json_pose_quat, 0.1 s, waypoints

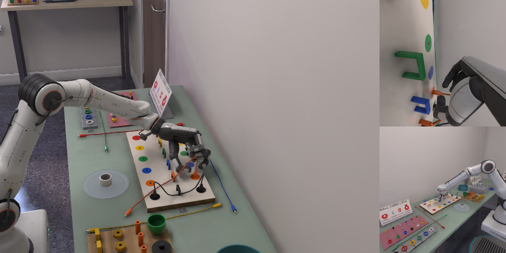R 702 129 49, 15 -81 -57, 99 13 7, 12, tips 24 43 154, 25 91 156, 9 62 105, -14 57 93, -31 56 84. Base. Camera 306 -1035 1002, 25 81 -53, 96 -28 4
{"arm": {"position": [0.702, 0.129, 0.049], "rotation": [0.367, 0.598, 0.656, -0.280], "gripper": 0.012, "thumb": [0.024, 0.043, 0.154], "index": [0.025, 0.091, 0.156], "middle": [0.009, 0.062, 0.105], "ring": [-0.014, 0.057, 0.093], "little": [-0.031, 0.056, 0.084]}, "base": [0.000, 0.000, 0.000]}

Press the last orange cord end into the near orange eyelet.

{"arm": {"position": [0.701, 0.143, 0.073], "rotation": [0.362, 0.596, 0.657, -0.287], "index": [0.025, 0.090, 0.156], "middle": [0.009, 0.062, 0.106], "ring": [-0.014, 0.057, 0.094], "little": [-0.030, 0.056, 0.084]}}
